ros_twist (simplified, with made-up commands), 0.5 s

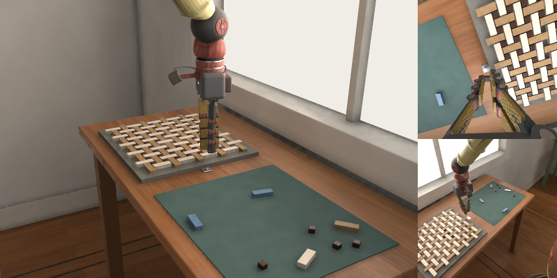R 698 -91 67, 0 -1 -100, 60 80 0, 12. Camera -22 -734 469, 69 62 -38, 67 -74 0

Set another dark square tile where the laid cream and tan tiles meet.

twist: {linear: {x: 0.044, y: 0.227, z: -0.001}, angular: {x: 0.00, y: 0.00, z: 0.29}}
gripper: {position: 0.009}
